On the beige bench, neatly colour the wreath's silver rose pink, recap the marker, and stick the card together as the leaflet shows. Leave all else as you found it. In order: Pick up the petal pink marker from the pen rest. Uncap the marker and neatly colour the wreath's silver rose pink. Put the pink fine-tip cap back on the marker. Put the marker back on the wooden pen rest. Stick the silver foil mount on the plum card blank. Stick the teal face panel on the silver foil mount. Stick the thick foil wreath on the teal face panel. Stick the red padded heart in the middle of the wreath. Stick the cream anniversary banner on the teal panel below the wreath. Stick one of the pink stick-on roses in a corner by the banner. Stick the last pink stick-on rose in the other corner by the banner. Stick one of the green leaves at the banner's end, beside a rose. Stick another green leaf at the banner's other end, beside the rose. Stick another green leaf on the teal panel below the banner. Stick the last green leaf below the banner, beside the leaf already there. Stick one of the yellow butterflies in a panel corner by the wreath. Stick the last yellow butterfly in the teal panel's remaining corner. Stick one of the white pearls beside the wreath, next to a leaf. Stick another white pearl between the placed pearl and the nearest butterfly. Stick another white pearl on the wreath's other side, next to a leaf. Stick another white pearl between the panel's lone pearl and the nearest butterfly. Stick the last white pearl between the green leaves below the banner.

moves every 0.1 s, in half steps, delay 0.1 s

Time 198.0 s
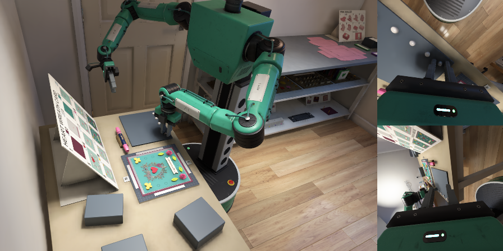C538 R438680534540544419482590540031e437621661 L505700485500600500583500445022e574632424

hold
L501498501501500501487
hold
L503498500500500500500
L503498500500500500497
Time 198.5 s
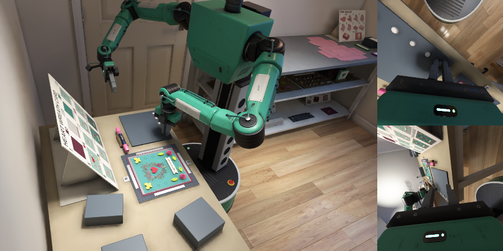C538 R438680534540544419482590540031e436621661 L505700485500600500583501445011e574632423

L503490500
L503476500e496482496
L498464484500502500500
L490460458500506500500
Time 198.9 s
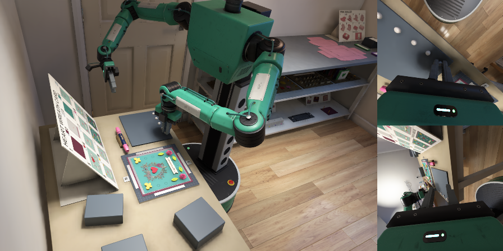C538 R438680534540544419482590540031e437621661 L505697484500600500583501444010e574631423

L484468427500510500500
L477482399500514500500
L472492383500516500500
L471496382500514500500
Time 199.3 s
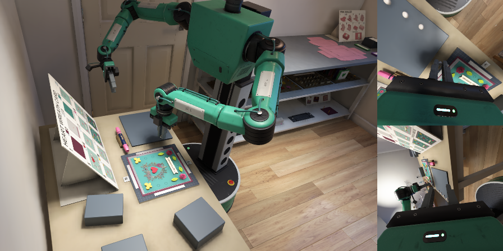C538 R438680534540544419482590540031e437621661 L500691466500600501578500437010e579624420

L477502402499512501500
L484514433499510501500
L492516462
L500508486
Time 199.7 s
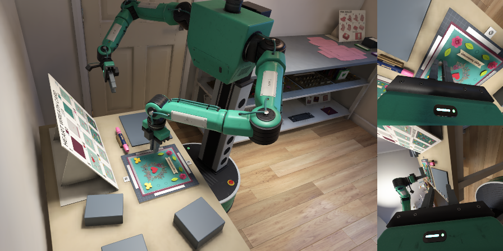C538 R438680534540544419482590540031e437621661 L495693448500600501572501431010e582622418

hold
hold
hold
L503514500
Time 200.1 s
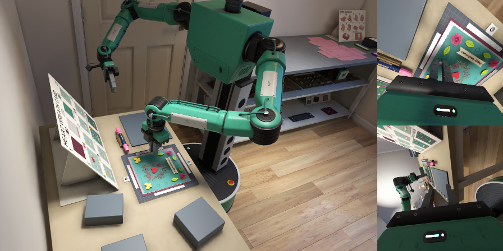C538 R438680534540544419482590540031e437621661 L495694447500600501572501431010e583623418

L503526500
L501524501
L500516500
L503508500
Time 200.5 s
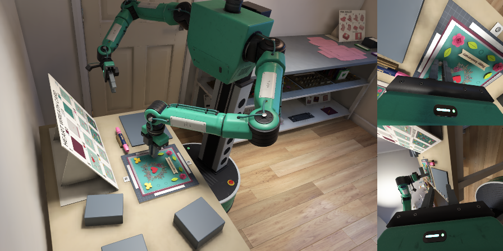C538 R438680534540544419482590540031e437621661 L495698447500600500572500431010e582625419

hold
hold
hold
L503500500500502500507
hold
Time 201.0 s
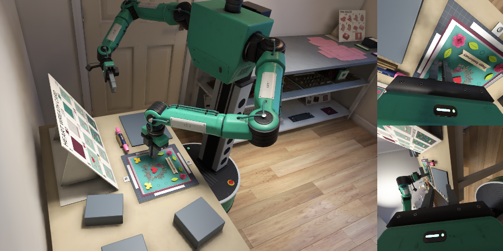C538 R438680534540544419482590540031e437621661 L495699447500600500572500431010e582625419

L501500501500500500500
L500498500
L501490499e496490499
L503478500
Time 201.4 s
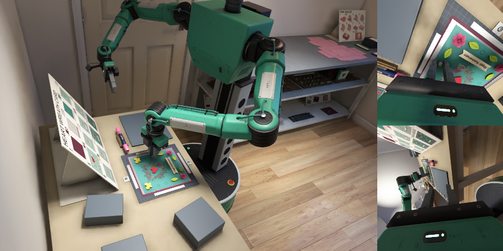C538 R438680534540544419482590540031e437621661 L495699447500600500572500431017e582625419

L501476501
L499486504
L495494509
L492498512
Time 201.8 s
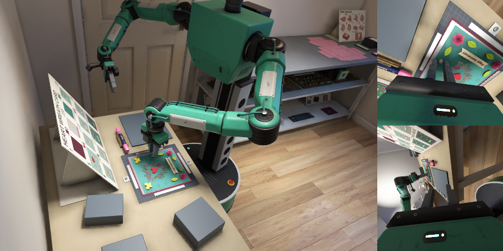C538 R438680534540544419482590540031e437621661 L494696447500600500572500431017e582623419

L492502512
L496504507
L501506501
L503506500
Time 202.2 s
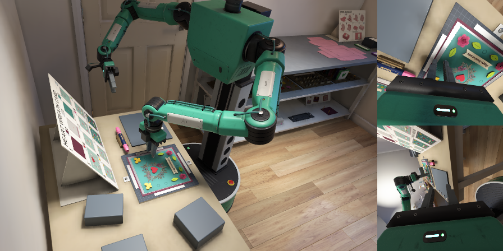C538 R438680534540544419482590540031e437621661 L493696449500600500572500431017e579624419

L503506500
L501506501
L501504501
hold
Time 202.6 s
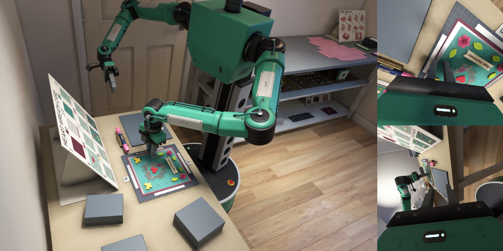C538 R438680534540544419482590540031e437621661 L493698449500600500572500431018e579624420

hold
L503490500
L503478503
L506468522500504500500
L511470546500510500500
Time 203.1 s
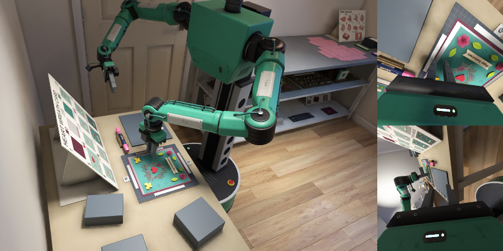C538 R438681534540544419482590540031e437621661 L493696449500600500572500431017e579623419

L516480576500518500500
L520492598500522500500
L522498608500524500500e464506512
L522498608500524500500e458508515
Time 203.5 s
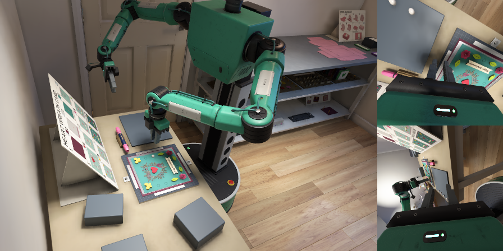C538 R438680534540544419482590540031e437621661 L495692465500600500563500422017e576623420

L523498607501524501500e455510518
L521500600501522501500
L516506573500516500500
L511514546501510499500
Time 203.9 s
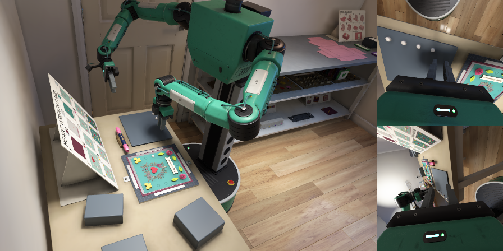C538 R438680534540544419482590540031e437621661 L499692488499600500548500412017e566625424

L508510521
hold
hold
hold
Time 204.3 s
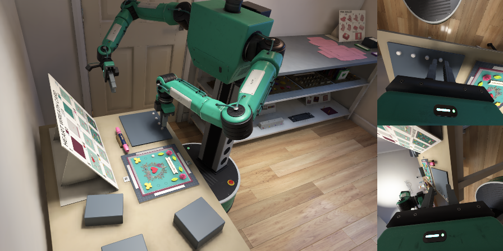C538 R438680534540544419482590540031e436621661 L501694494500600500544500410017e563627426

L501512499500500500505
L500526497
L500528497
L504524498
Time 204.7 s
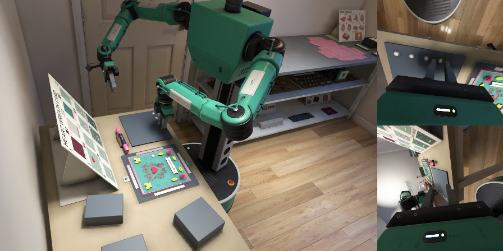C538 R438680534540544419482590540031e437621661 L500697494500600500544500410022e563629426

L504514498
L503502500
hold
hold
L503498500499500501487
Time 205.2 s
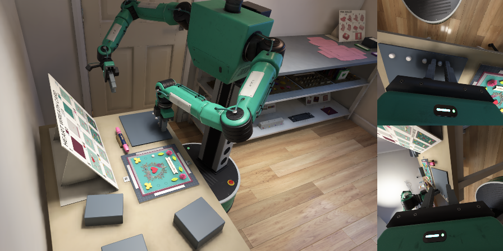C538 R438680534540544419482590540031e437621661 L501700494500600500544500410022e564630427

hold
hold
hold
L501496499500500500497
L501484499
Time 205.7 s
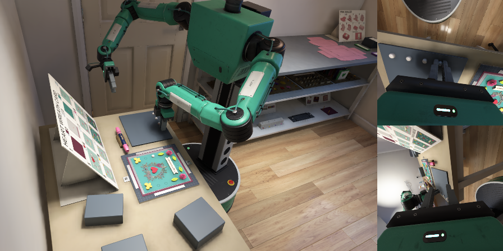C538 R438680534540544419482590540031e437621661 L501700494500600500544500410011e564630427

L501470496
L496462475500494500500
L490462447500490500500
L482476414500484500500
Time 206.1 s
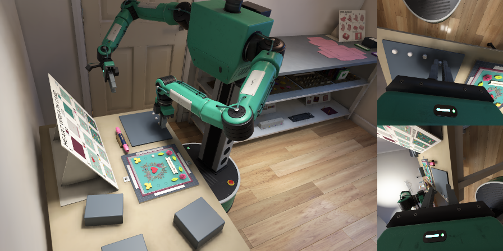C538 R438680534540544419482590540031e437621661 L500694491500600500546500411011e565627425

L476490392500478500500
L472496381500476500500
L472498381500476500500
L474496385500478500500e524486489
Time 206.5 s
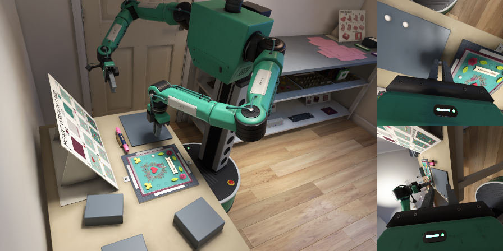C538 R438680534540544419482590540031e436621661 L494691469500600500559500419011e573623421

L476498392499480501500e515486492
L482508417499484501500
L490518449499490501500
L496514477
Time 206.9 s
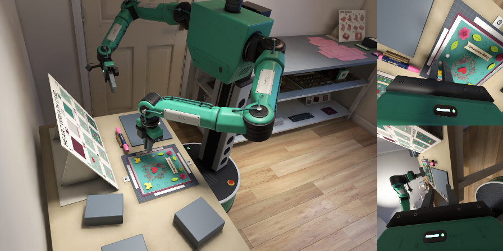C538 R438680534540544419482590540031e437621661 L489692446500600501570500429011e577621420

L501504493500498500500
hold
hold
L503512503499500501500
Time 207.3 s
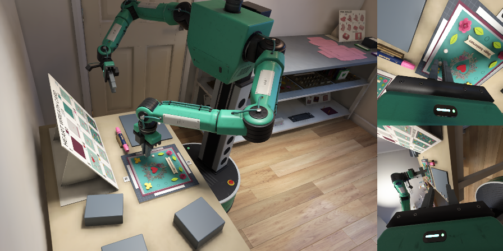C538 R438680534540544419482590540031e437621661 L488694443500600501572500431011e577622420

L503526503
L503526500
L503516500
hold
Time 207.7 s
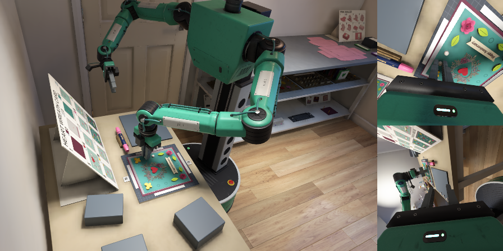C538 R438680534540544419482590540031e437621661 L488698443500600500572500431011e577624420

L503500500
L503500500
hold
L503500500500500500507
hold
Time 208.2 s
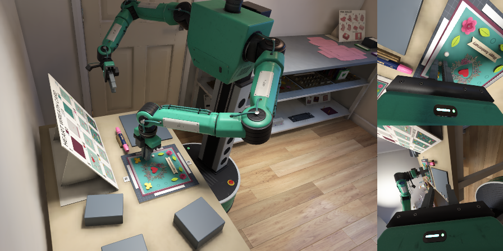C538 R438680534540544419482590540031e437621661 L488699443500600500572500431011e577625420

hold
hold
L501496501
L503484500
L503476500
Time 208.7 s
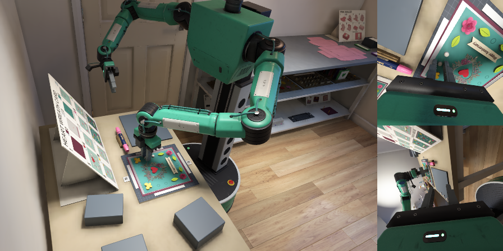C538 R438680534540544419482590540031e437621661 L488699443500600500572500431018e577625420

L500482503
L496492507
L493496510
L490500510
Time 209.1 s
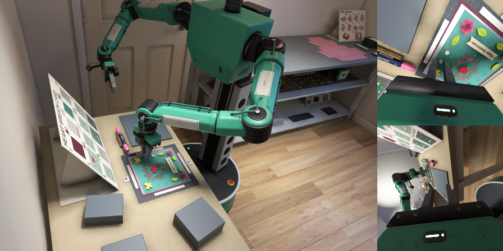C538 R438680534540544419482590540031e437621661 L488696444500600500572500431018e576623420

L495502509
L499504504
L501506501
L503508500
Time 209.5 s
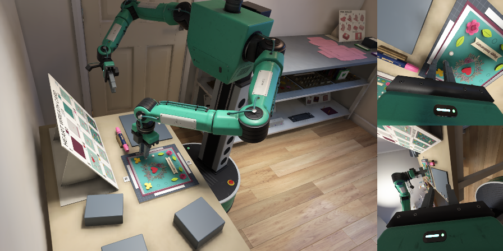C538 R438680534540544419482590540031e437621661 L486696446500600500572500431018e574624421

L503508500
L503506500
hold
hold
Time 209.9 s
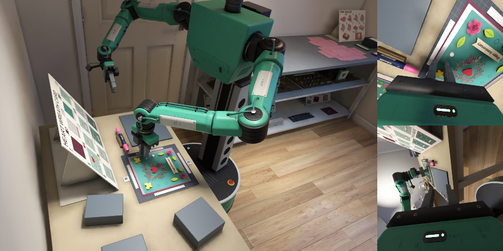C538 R438680534540544419482590540031e437621661 L486698446500600500572500431018e574625421

L503486500
L504472507500502500500
L510468539500516500500
L516474576500532500500e489486500
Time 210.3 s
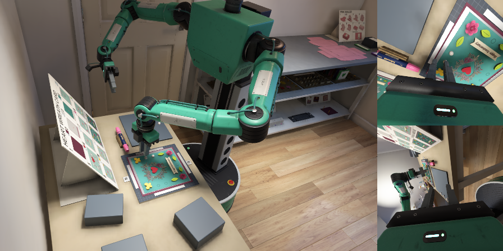C538 R438681534540544419482590540031e437621661 L486694447500600500570500429018e574623421

L521484603500546500500e475490506
L525492620500552500500
L525498625500554500500
L525498625500554500500
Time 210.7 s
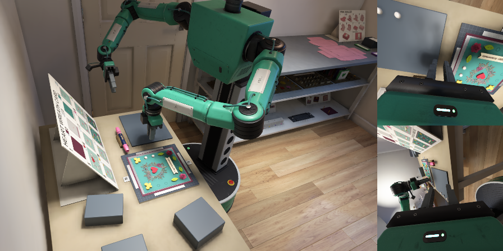C538 R438680534540544419482590540031e437621662 L490691471500600499541500409018e570622422

L526498627503556500500
L526500621501554499500
L521506591500540500500
L513512559501526501500
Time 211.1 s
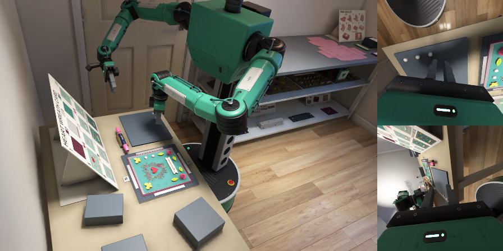C538 R438680534540544419482590540031e437621661 L495692497500600500502500400018e558624428

L508510529
hold
L503498500500500500500
hold
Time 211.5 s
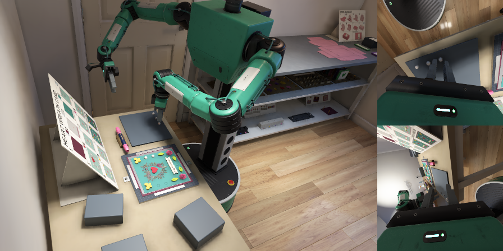C538 R438680534540544419482590540031e436621661 L496694503499600500494500400018e554626431

L503500500500500500504
L501512499
L501524496
L501526496
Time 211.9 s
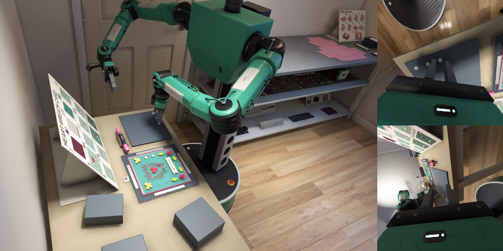C538 R438680534540544419482590540031e437621661 L496696503500600500494500400022e554626431

L501524499
L503514500
hold
hold
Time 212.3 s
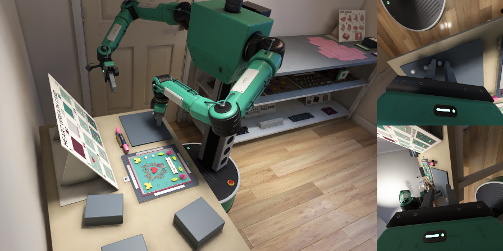C538 R438680534540544419482590540031e437621661 L496700502500600500494500400022e554629431

L503498500500500500487
hold
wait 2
L501496501
L501484501
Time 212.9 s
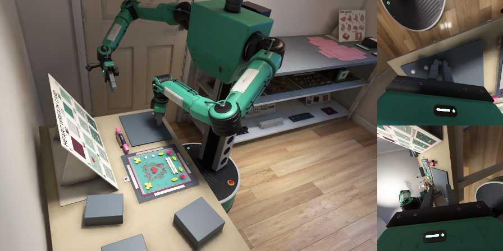C538 R438680534540544419482590540031e437621661 L496700502500600500494500400011e554629431

L503470497e498476493
L508462474500494500500
L511462447500484500500
L519476416500476500500
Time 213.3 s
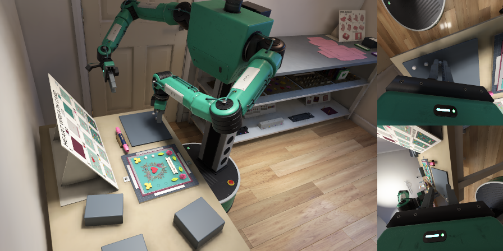C538 R438680534540544419482590540031e436621661 L496694500500600500495500400011e555625430

L522490392500470500500
L522498383500468500500
L521498382500466500500
L521498385500466500500
